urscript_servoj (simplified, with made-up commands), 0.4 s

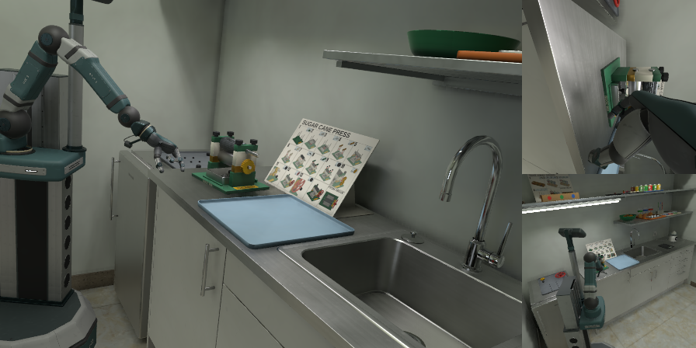R joints -83 20 116 -10 -57, 152 591 970, 56 40 -73, -58 82 0, 44, tips 15 7 124, 16 87 125, 6 44 74. Torso joints 571. Base. Camera 1646 803 1371, -97 7 -25, 4 99 12
servoj([-1.4497, 0.3510, 2.0201, -0.1822, -1.0032])
rq_move(139)
set_thumb([0.015, 0.007, 0.124])
set_index([0.016, 0.087, 0.125])
set_middle([0.006, 0.044, 0.074])
set_torso([0.571])
set_base([0.000, 0.000, 0.0000])

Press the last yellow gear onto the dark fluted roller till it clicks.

set_base([-0.086, 0.004, -0.0921])
